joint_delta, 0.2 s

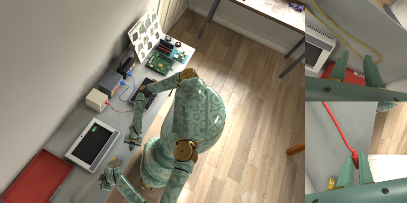R joints 57 -1 -86 93 81 -99 36, 326 123 40, 2 21 -98, -100 9 0, 11. L joints 61 76 -68 115 87 -80 65, 457 383 141, 34 0 -94, 0 100 0, 29. Torso joints 368. Base. Camera 350 618 1525, -7 -51 -86, -98 -12 15

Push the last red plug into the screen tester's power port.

R558508514570582430641489 B500500500
